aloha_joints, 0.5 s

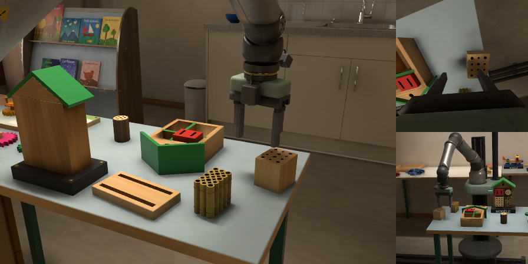R joints 26 46 18 82 -15 54 8, 626 -157 98, 0 0 -100, -21 -98 0, 73. Torso joints 475. Camera -61 -354 376, 84 41 -36, 43 -90 0
[0.458, 0.809, 0.308, 1.424, -0.269, 0.949, 0.133, 0.66, 0.475]

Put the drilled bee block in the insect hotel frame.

[0.512, 0.838, 0.287, 1.379, -0.255, 0.960, 0.099, 0.66, 0.475]
